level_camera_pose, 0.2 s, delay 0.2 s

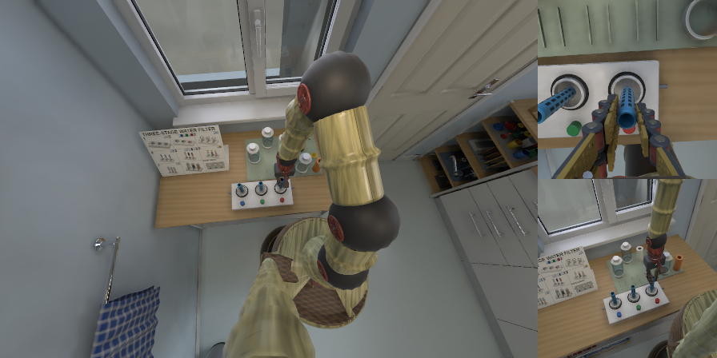R 73 903 336, 0 100 0, 100 0 9, 21. Camera 1062, 0 93 36, 100 0 0
R518726334500600500600500509021

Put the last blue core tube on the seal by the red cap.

R518732334500600500600500509011
